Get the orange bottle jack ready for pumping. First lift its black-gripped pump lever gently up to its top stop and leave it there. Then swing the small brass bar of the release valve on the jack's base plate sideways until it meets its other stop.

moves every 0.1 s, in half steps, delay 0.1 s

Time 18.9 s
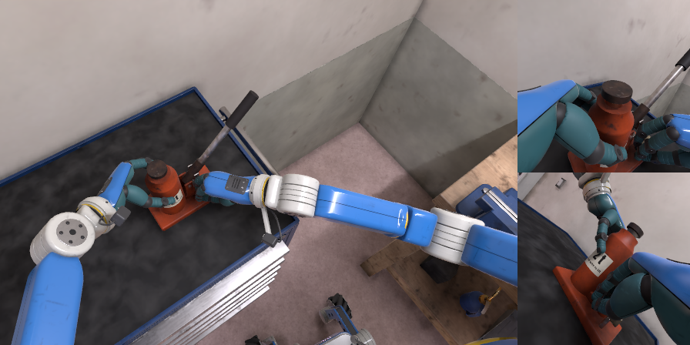C563 R477677322449584516419446525000t515541624i522550625m504549625e602665298 L459662322570567527536500407054t516491625i521423625m504421625e451618207

R498498511e497484519
Re497484519
hold
Rt500503499
hold
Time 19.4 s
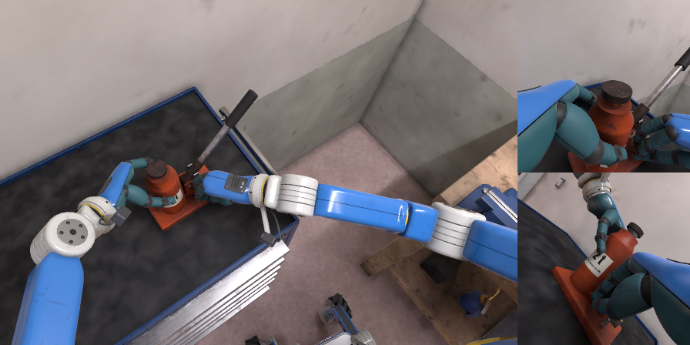C563 R476677322448584516420446525000t515540624i522550625m504548624e603663300 L459662322569567527536500407054t516491625i521423625m504421626e451618207

hold
R506490501e498502498
R515480491500498498500e503508493 Lt494471495i500520496m501512498
R523468480500496498500e513502506 L504506497
R532464472499494496500t501503499e525490526
R530478476497494496500e526486532
R522496488498494498500e521486527
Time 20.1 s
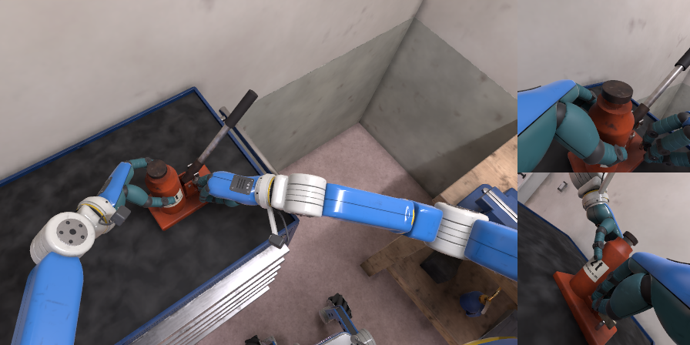C563 R480672319449585515418447523000t515541624i522550625m504550625e606663301 L459662322570567527536500407054t516491625i521423626m505422626e451618207

R508510499e512486522
R501514504e503484520
R499512504500498498500e500488512
hold
hold
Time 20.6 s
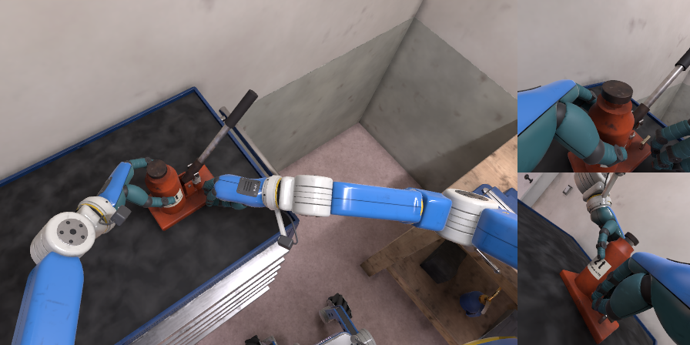C563 R483674318450586513417448521000t515541624i522550625m504550625e609660307 L459662322570567527536500407054t516491625i521423626m505422626e451618206

hold
R492506503500500502500e495492507
R487514506e490486512
R486514513500502502500e489482516
R488508514e488480514
